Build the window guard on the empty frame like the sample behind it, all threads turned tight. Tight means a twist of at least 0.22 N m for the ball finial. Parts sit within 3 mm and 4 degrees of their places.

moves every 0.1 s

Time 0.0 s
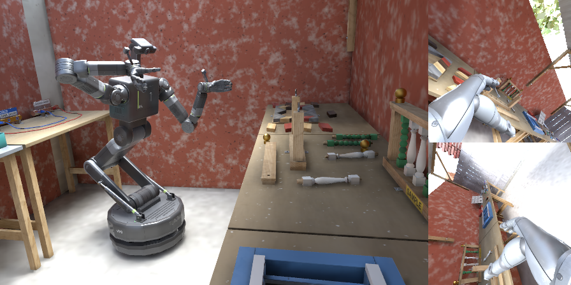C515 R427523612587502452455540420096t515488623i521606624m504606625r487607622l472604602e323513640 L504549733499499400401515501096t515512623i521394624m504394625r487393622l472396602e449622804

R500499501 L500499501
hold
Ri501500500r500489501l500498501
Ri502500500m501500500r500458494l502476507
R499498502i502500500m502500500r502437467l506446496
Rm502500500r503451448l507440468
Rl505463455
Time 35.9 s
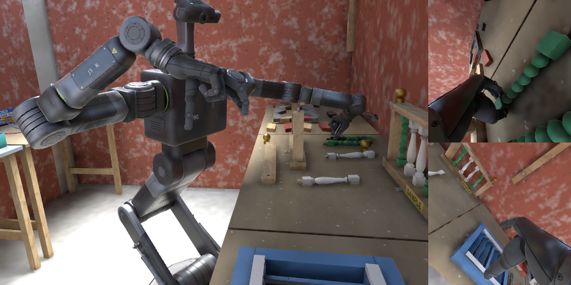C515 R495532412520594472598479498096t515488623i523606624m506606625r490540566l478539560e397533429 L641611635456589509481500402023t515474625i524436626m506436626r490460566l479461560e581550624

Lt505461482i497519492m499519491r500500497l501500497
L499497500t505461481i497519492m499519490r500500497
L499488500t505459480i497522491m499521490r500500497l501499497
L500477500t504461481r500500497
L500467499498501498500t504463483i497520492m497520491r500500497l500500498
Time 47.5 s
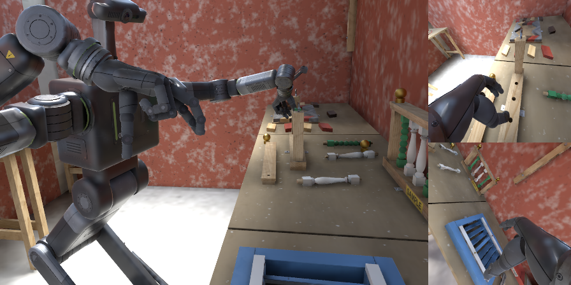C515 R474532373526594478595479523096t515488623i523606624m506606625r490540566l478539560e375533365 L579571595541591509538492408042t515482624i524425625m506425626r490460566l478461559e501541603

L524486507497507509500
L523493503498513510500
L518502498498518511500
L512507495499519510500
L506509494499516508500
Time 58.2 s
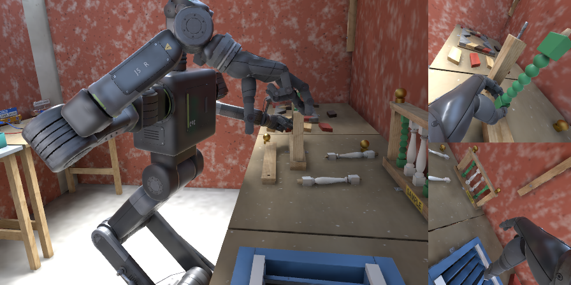C515 R524532399527594479595478524096t515488623i523606624m506606625r490540566l478539560e426533390 L589594629587545479477500403020t515472624i524437625m506436625r490457556l478458551e472559644

L502503501500498499500
L501501501
hold
hold
L501500499
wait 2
L501501500499501498500
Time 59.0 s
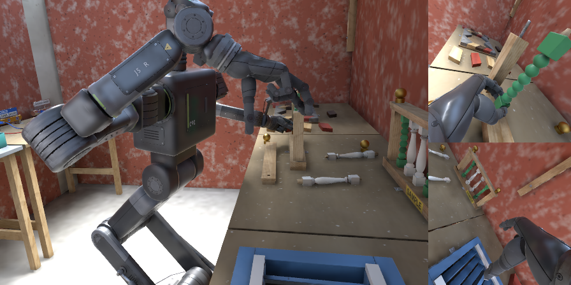C515 R524532399527594479595478524096t515488623i523606624m506606625r490540566l478539560e426533390 L589595629587545481478500402020t515472624i524437625m506436625r490457556l478458551e472560644

L501502500498502498500
L500502500499501498500
Lt504471489
hold
L501500500
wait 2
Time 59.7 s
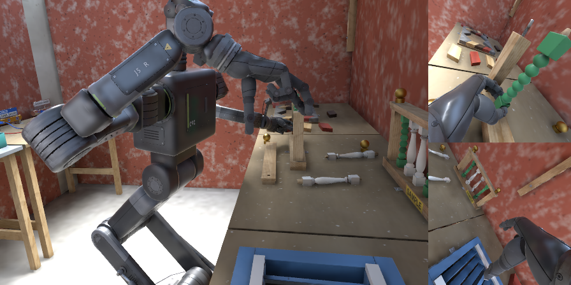C515 R524532399527594479595478524096t515488623i523606624m506606625r490540566l478539560e426533390 L589596629588542479477499403020t515472624i524437625m506436625r490457556l478458551e471562643

hold
hold
L502499499
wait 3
L501501499500500501500
L501502499
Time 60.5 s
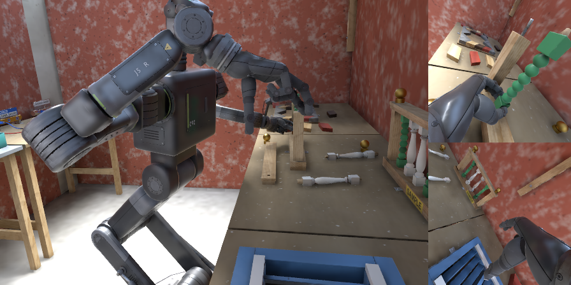C515 R524532399527594479595478524096t515488623i523606624m506606625r490540566l478539560e426533390 L590596629588543479477499403020t515472624i524437625m506436625r490457556l478458551e471562643

L500504499
L500506499
L501508499
L501508499
L501508500
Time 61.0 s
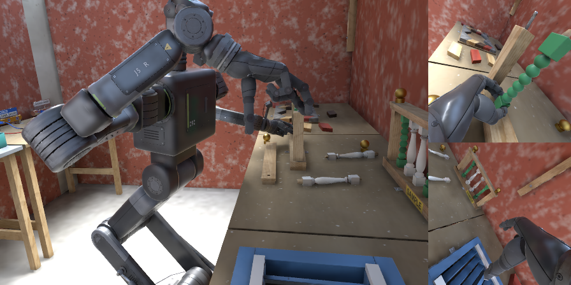C515 R524532400527594479595478524096t515488623i523606624m506606625r490540566l478539560e426533390 L589600629588543479477499403020t515472624i524437625m506436625r490457556l478458551e471564642

L501508500t505471489m499515493
L501506499
L500504499
hold
L501501499i497515494
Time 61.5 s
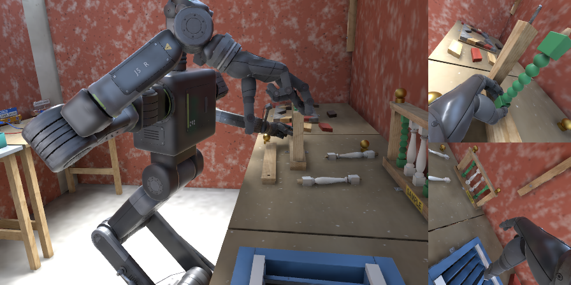C515 R524532399527594479595478524096t515488623i523606624m506606625r490540566l478539560e426533390 L589602629588543479477499403020t516472624i524437625m505436625r490457556l478458551e471566641

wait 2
L501500499t503476492i499512496m500512495
L501499499t501492498i500504499m500504499
Lt500501500i500499500m500499500
Lt500501500
Lt500502500i500498500m500499500
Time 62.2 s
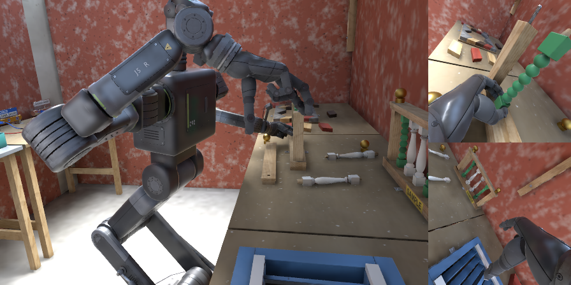C515 R524532400527594479595478524096t515488623i523606624m506606625r490540566l478539560e426533390 L589602629588543479477499403024t515473624i524435625m506435625r490457556l478458551e471566641

L499498500t500502500i500498500m500498500
L492493502t500505500i500495500m500494500r500501501l500501501
L483487503t500508500i500492500m500490499r500500503l500500503
L475480504t500506500i500493500m500493500r500501504l500501504e473477497
L473478503500500501500r500503505l501502506e476466500
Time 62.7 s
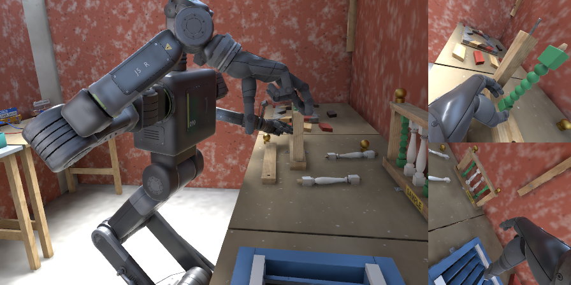C515 R524532399527594479595478524096t515488623i523606624m506606625r490540566l478539560e426533390 L585599630588543479477499403038t515480624i524428625m506426625r490457558l478458553e464561641

Re499500500 L476480497501503503500i500498500m501499500r500502505e481458503
L484484488502506505500r500501504l500500502e491458506
L494491475503511509500l500500502e506459511
L506496463504516513500r500500502
L520503453506521517500r500500502
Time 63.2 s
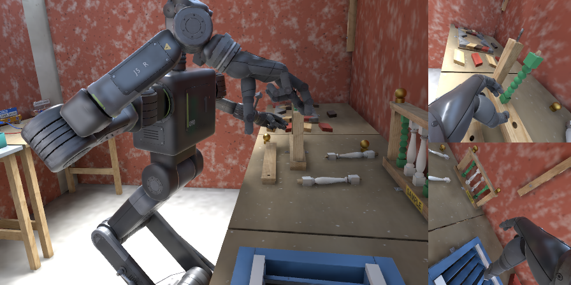C515 R524532399527594479595478524096t515488623i523606624m506606625r490540566l478539560e426533390 L575591624580552471466500406042t515482624i524425625m507424625r490460564l478460559e464540645

L531507447508525519500l501501501
L538508446510527519500
L542507449511528518500
L543504455512528516500
L543502460512528514500
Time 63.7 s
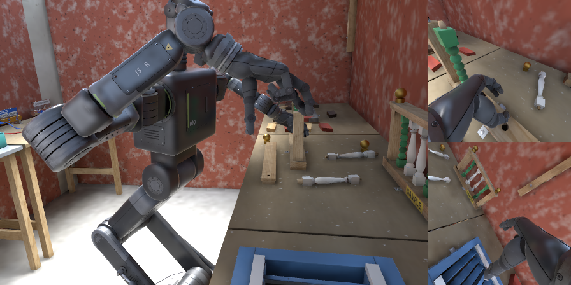C515 R525532399527594479595479524096t515488623i523606624m506606625r490540566l478539560e426533390 L591596595538581455426498433042t515482624i524425625m507424625r490460566l479461560e503526651

L541499466512527512500
L538498471512526509500
L536496476512525507500
L535494480512525506500
L534492483512526504500
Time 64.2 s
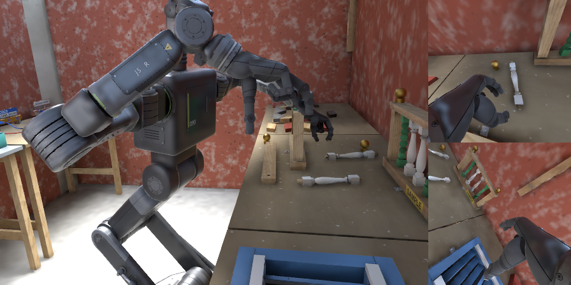C515 R524532399527594479595479524096t515488623i523606624m506606625r490540566l478539560e425533390 L609595580505593464404495472042t515482624i524425625m507424625r490460566l479461560e528530644

L532492485512527502500
L531491487513529500500
L531489490513529499500
L529489493514530497500
L528489495513531496500
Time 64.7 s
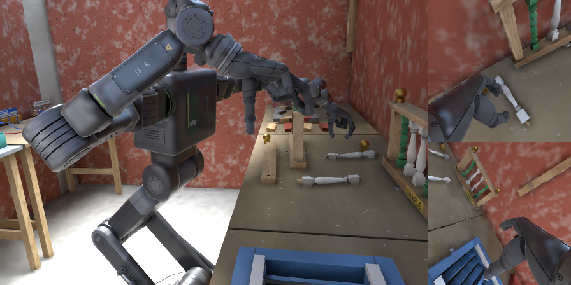C515 R525532399527594479595479524096t515488623i523606624m506606625r490540566l478539560e425533390 L623592575493598484401495515042t515482624i524425625m507424625r490460566l479461560e543537636

L526489496513531494500
L524490498512532492500
L521491500511532491500e515500488
L520493501510532490500
L519494500509532488500
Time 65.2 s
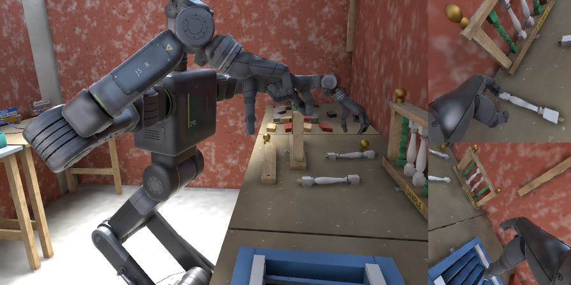C515 R525532399527594479595479524096t515488623i523606624m506606625r490540566l478539560e426533390 L636587574503600506424498565042t515482624i524425625m507424625r490460566l479461560e552539628

L516498500509532487500
L514502500508532486500
L513505499506531486500
L512510496505530487500
L510513495505528487500
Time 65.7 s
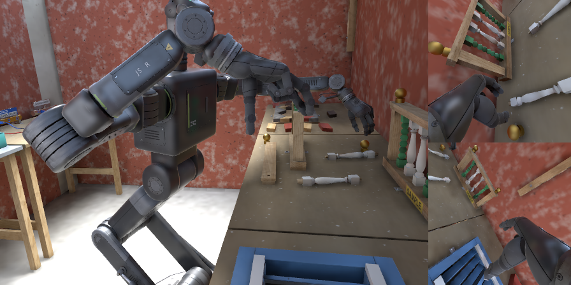C515 R525532399527594479595479524096t515488623i523606624m506606625r490540566l478539560e426533390 L646588573532594508473501596042t515482624i524425625m507424625r490460566l479461560e556542624

L507514494503522489500
L505511495502515492500
L502506496501509495500
L501503497501505497500
L500501499500502499500
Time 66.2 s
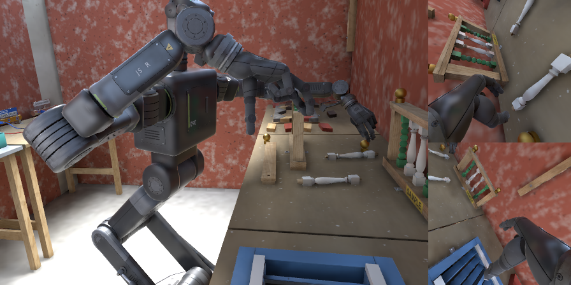C515 R525532399527594479595479524096t515488623i523606624m506606625r490540566l478539560e426533390 L648593570545589501498500600042t515482624i524425625m507424625r490460566l479461560e558546621

L499500500500501500500
hold
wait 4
L499498500
L498498500
hold
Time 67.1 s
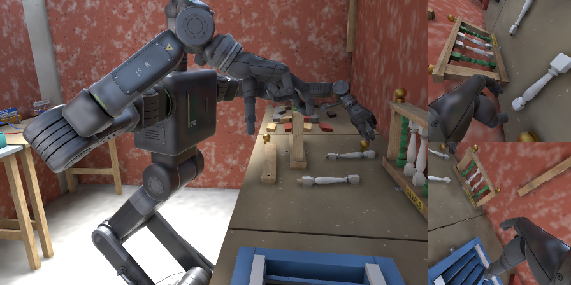C515 R525532399527594479595479524096t515488623i523606624m506606625r490540566l478539560e426533390 L648593570545589500499500600042t515482624i524425625m507424625r490460566l479461560e558546621

hold
hold
L501508500
L503517500
L504525500
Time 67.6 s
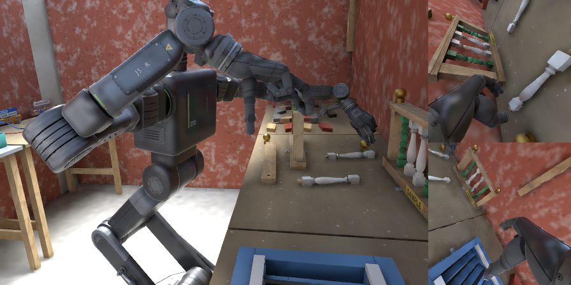C515 R525532399527594479595479524096t515488623i523606624m506606625r490540566l478539560e426533390 L649597570545589500499500600042t515482624i524425625m507424625r490460566l479461560e558547620

L505525501
L505524500
L505520500e506506491
L504517500
L503514501
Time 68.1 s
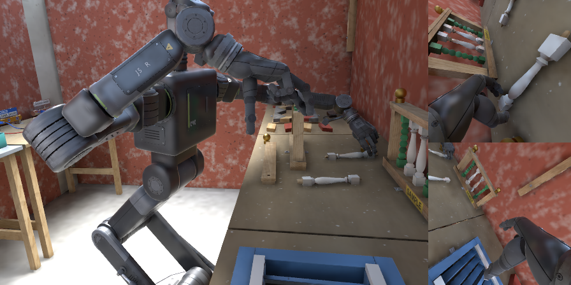C515 R525532399527594479595479524096t515488623i523606624m506606625r490540566l478539560e425533390 L652609570545589500499500600042t515482624i524425625m507424625r490460566l479461560e560551616

L501509500
hold
L499499500
L499499500
hold
Lt500495500i500505500m500505500
Lt500489500i500511500m500511500
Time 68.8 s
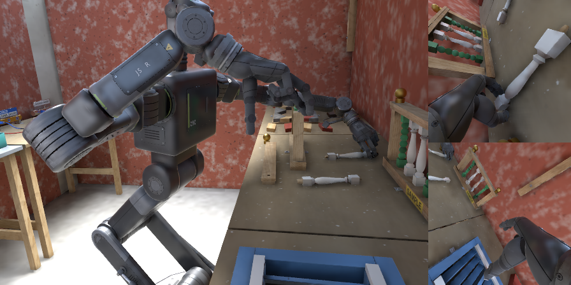C515 R525532399527594479595479524096t515488623i523606624m506606625r490540566l478539560e425533390 L652611570545589500499500600040t515481624i524426625m507426625r490460566l479461560e561553614

Lt500489500i500512500m500512500
Lt500491500i500505500m500505500
Lt500502500m500502500
Lt501485495i499508497m499507497r500500499l500500499
Lt504468487i498517494m499516493r500500497l501500497
Lt506457478i497523491m499521489
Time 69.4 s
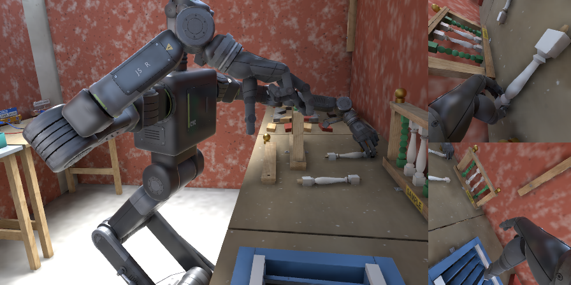C515 R525532399527594479595479524096t515488623i523606624m506606625r490540566l478539560e425533390 L652611570545589500499500600020t515471624i524436625m507436625r490460564l479461558e561553614

L499492500r500500497l501500497
L499481500t505458478i496523491m498522489r500500497l501500497
L499471499t505459479r500500497
L499467497499498501500t506461481i494519492m494520490r500500497l500500498
L496463488496494504500t508466485i495515495m494518493r500500497l500500498
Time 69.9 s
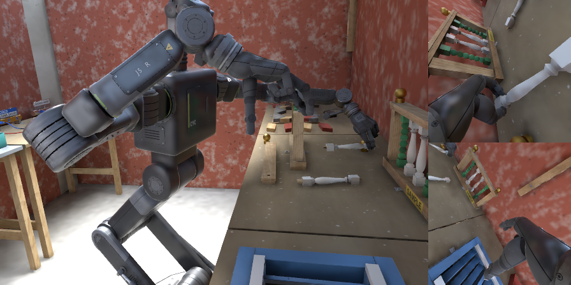C515 R525532399527594479595479524096t515488623i523606624m506606625r490540566l478539560e425533390 L652600569544590500498501600019t512471624i524438625m509436625r490460560l479461554e560549616

L492457477492489507500t508470488i496512496m494515494l500499498
L488455467489485509500t507473490m497514495r500499498l500499498
L486456463488482510500t505475491i498512496m498512495e499484505
L485461462487481511500t504477492m500510496l500499499e499485504
L484465462486481511500t502478492r499499499
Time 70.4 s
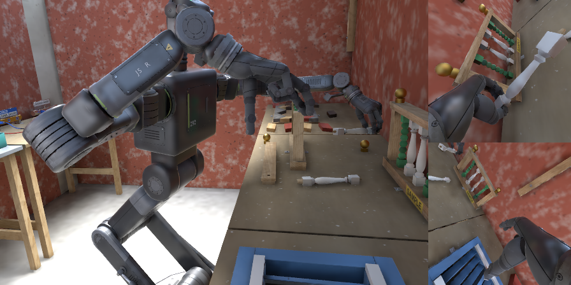C515 R525532399527594479595479524096t515488623i523606624m506606625r490540566l478539560e425533390 L645581554531595494472515595020t517472624i524436626m506437625r490459557l479460552e560542619

L484470463486480511500t502475491l500499499
L484473464486480510500t502473490i498514495m499512495r500499499l500499499
L484476466486481510500t503470488i497516494m499513494r500498499
L485479467486481510500
L486483469487481509500t503469488m499514494
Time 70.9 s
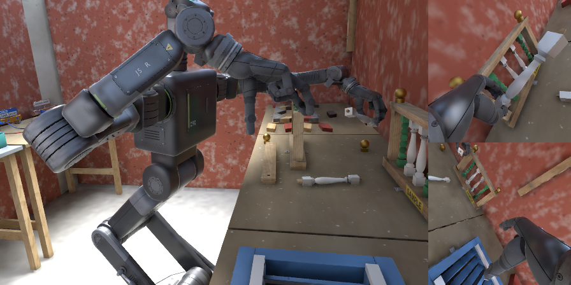C515 R525532399527594479595479524096t515488623i523606624m506606625r490540566l478539560e426533390 L636568534516596479436527572020t516471624i523436625m507437625r490457556l478458551e560539619

L486487470487481508500t503469487i498517494
L487489471486481508500t503468487
L488492471485481509500
L489495472486481508500
L490498474486481507500e507502490
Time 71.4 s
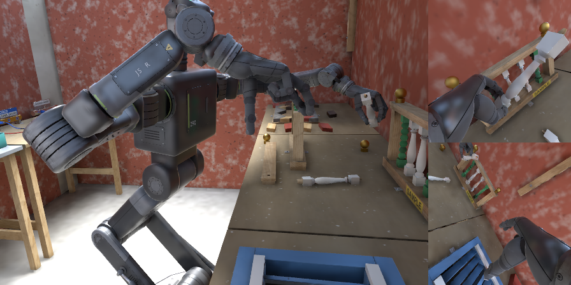C515 R525532399527594479595479524096t515488623i523606624m506606625r490540566l478539560e426533390 L629564521512592464415529544020t516471624i523436625m506437625r490457556l478458551e562539616

L491500477487483506500t503469487i498516494
L494501483490487505500
L496501490493492503500
L498500495
hold
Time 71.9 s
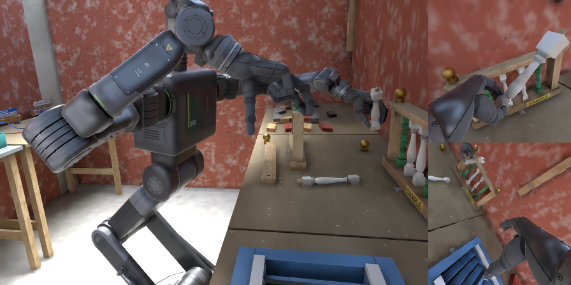C515 R525532399527594479595479524096t515488623i523606624m506606625r490540566l478539560e425533390 L626565512514587453406527522020t516471624i523436625m506437625r490457556l478458551e564541612

hold
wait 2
Lt502469488
L500499502
hold
hold
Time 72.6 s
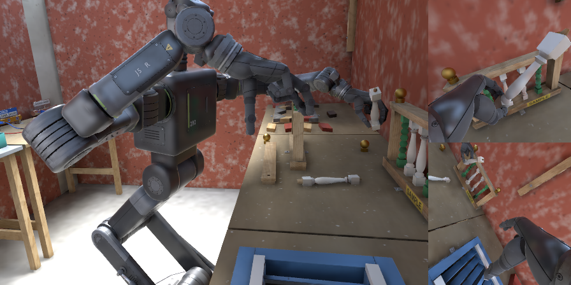C515 R525532399527594479595479524096t515488623i523606624m506606625r490540566l478539560e425533390 L627565513514587453406527522020t515471624i523436625m506437625r490457556l478458551e564541612

Lt503471489i499515495
hold
Lm499513495
Lt503472489i498514495 B499500503
B497499510
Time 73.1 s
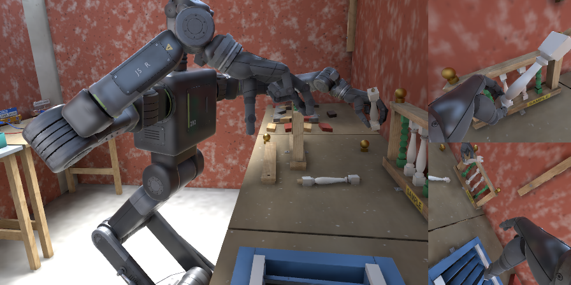C515 R525532399527594479595479524096t515488623i523606624m506606625r490540566l478539560e426533390 L627565513514587453406527522020t514472624i524437625m506436625r490457556l478458551e564541613

Lt503473490i497513495m499513494 B494498522
B491497535
B489496547
Lt503471489i498515495 B486495557
Lt504469488m500514494 B484495565
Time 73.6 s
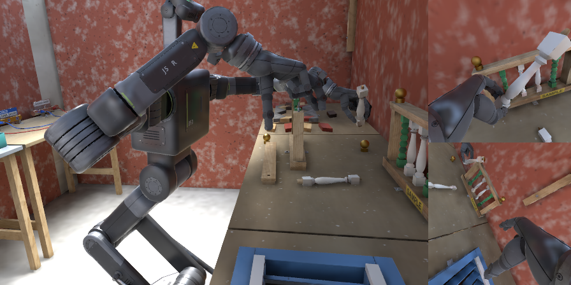C515 R536532409529594482591479536096t515488623i523606624m506606625r490540566l478539560e438533387 L622565535520587455404527510020t514472624i523436625m506436625r490457556l478458551e547541626

Li498516495 B482494573
B481493577
B480493580
Lt503471489i499515495 B480493583
B480493583
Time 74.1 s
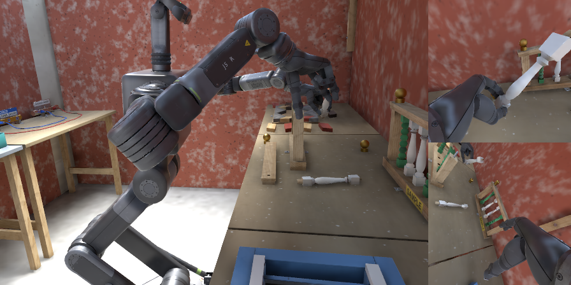C515 R554532435533594491577479560096t515488623i523606624m506606625r490540566l478539560e466533387 L602565579531587462405527483020t514472624i524437625m507436625r490457556l478458551e505541646

Lt503472490i498514495m498513495 B480493579
Lt503473490i497513495 B481493575
Lt504474491i498512496m499512495 B483493570
B485494563
B487496552
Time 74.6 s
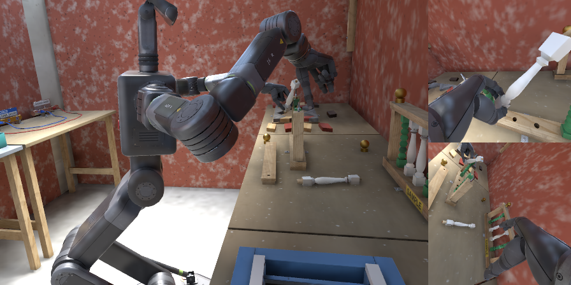C515 R564532462534594500559479578096t515488623i523606624m506606625r490540566l478539560e492533393 L573564614540587472413527459020t514472624i524437625m507436625r490457556l478458551e462541653

B489497543
B492498532
B495499519
Lt504473490i498513495
hold
